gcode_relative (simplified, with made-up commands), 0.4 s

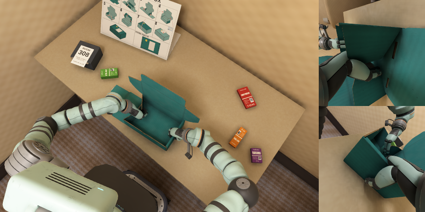R 443 -29 18, 0 4 -100, -1 100 4, 4, tips 13 32 103, 19 48 104, 4 49 104. L 468 173 20, 63 4 -78, 13 98 15, 0, tips 22 -32 104, 16 -44 105, 4 -37 102. Base. Camera 175 -142 1144, 30 22 -93, 57 -82 -1

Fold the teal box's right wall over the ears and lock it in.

T1 G91 G1 X-0.5 Y3.3 Z5.5 A5.0 B-0.2 C-0.2 S0.0
T1 M100 (thumb) 0.0 1.6 -0.5
T1 M100 (middle) -0.1 -0.3 1.0
T2 G91 G1 X-6.2 Y14.5 Z4.3 A-0.1 B3.1 C-0.2 S18.9
T2 M100 (thumb) -5.1 13.2 0.1
T2 M100 (index) 0.5 -12.7 0.8
T2 M100 (middle) 0.0 -16.3 2.1
